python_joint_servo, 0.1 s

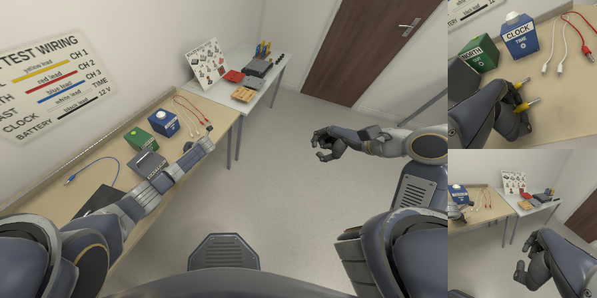R joints 84 46 -47 124 72 -102 19, 373 -298 306, 0 34 -94, 100 0 1, 9, tips 18 30 106, 18 64 108, 6 43 74, -10 40 66, -22 39 60. L joints 8 38 -56 55 -9 -79 116, 595 152 -5, 23 -9 -97, -37 -93 -1, 11, tips 17 -28 106, 17 -66 108, 6 -43 74, -10 -40 66, -21 -39 60. Torso joints 670. Base. Camera 105 -3 701, 58 -1 -81, -2 -100 0
right.servo_j([1.474, 0.796, -0.814, 2.159, 1.256, -1.786, 0.337])
right.gripper.move(0.009)
right.move_thumb(0.018, 0.030, 0.106)
right.move_index(0.018, 0.064, 0.108)
right.move_middle(0.006, 0.043, 0.074)
right.move_ring(-0.010, 0.040, 0.066)
right.move_little(-0.022, 0.039, 0.060)
left.servo_j([0.142, 0.664, -0.971, 0.957, -0.160, -1.387, 2.016])
left.gripper.move(0.011)
left.move_thumb(0.017, -0.028, 0.106)
left.move_index(0.017, -0.066, 0.108)
left.move_middle(0.006, -0.043, 0.074)
left.move_ring(-0.010, -0.040, 0.066)
left.move_little(-0.021, -0.039, 0.060)
torso.move(0.670)
base.move(0.000, 0.000, 0.000)

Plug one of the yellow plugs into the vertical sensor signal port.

right.servo_j([1.472, 0.797, -0.814, 2.159, 1.256, -1.786, 0.339])
right.move_thumb(0.018, 0.029, 0.106)
right.move_little(-0.021, 0.039, 0.059)
left.servo_j([0.140, 0.664, -0.972, 0.950, -0.159, -1.384, 2.017])
left.gripper.move(0.006)
left.move_thumb(0.017, -0.032, 0.107)
left.move_index(0.017, -0.061, 0.107)
